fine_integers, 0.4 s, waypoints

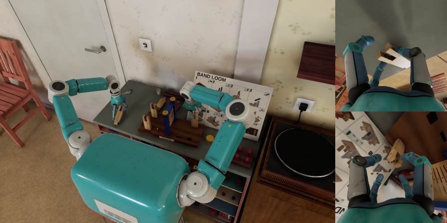R 531 -80 153, 33 -1 -95, -5 100 -3, 58, tips 0 -36 123, 36 0 123, 0 36 123, -36 0 123. L 478 387 52, 0 0 -100, 11 -99 0, 34, tips 0 24 124, 53 0 123, 0 -23 122, -93 0 110. Base. Camera -346 -400 1125, 61 34 -72, 41 -91 -8
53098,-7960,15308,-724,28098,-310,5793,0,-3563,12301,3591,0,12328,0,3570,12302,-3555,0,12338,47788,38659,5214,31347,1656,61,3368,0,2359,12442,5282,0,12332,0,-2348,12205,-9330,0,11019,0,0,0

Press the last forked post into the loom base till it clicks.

53110,-7945,15309,-724,28097,-310,5769,0,-3600,12336,3556,0,12322,0,3585,12276,-3575,0,12336,43427,38243,9281,31342,1652,-157,1860,0,2221,12387,5318,0,12330,0,-2084,12117,-9332,0,11022,-1,0,0
